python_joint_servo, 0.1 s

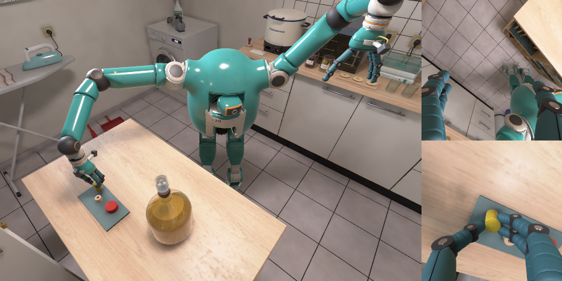R joints 67 95 -79 77 108 -66 -82, 415 -589 861, 0 3 -100, 23 97 3, 17, tips 0 -18 145, 12 16 146, -12 16 146. L joints 7 146 24 75 -36 111 -77, 348 369 1325, 0 0 -100, 0 -100 0, 126, tips 0 75 145, 12 -74 147, -12 -74 147. Torso joints 467. Base. Camera 985 -88 1668, -72 1 -70, 2 100 0
right.servo_j([1.162, 1.651, -1.374, 1.338, 1.889, -1.159, -1.436])
right.gripper.move(0.017)
right.move_thumb(0.000, -0.018, 0.145)
right.move_index(0.012, 0.016, 0.146)
right.move_middle(-0.012, 0.016, 0.146)
left.servo_j([0.127, 2.550, 0.418, 1.302, -0.628, 1.931, -1.346])
left.gripper.move(0.126)
left.move_thumb(0.000, 0.075, 0.145)
left.move_index(0.012, -0.074, 0.147)
left.move_middle(-0.012, -0.074, 0.147)
torso.move(0.467)
base.move(0.000, 0.000, 0.000)

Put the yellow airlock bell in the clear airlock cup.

right.servo_j([1.184, 1.669, -1.357, 1.351, 1.885, -1.197, -1.428])
right.gripper.move(0.002)
right.move_thumb(0.000, -0.011, 0.142)
right.move_index(0.012, 0.009, 0.144)
right.move_middle(-0.012, 0.011, 0.144)
left.servo_j([0.128, 2.550, 0.418, 1.303, -0.628, 1.931, -1.346])
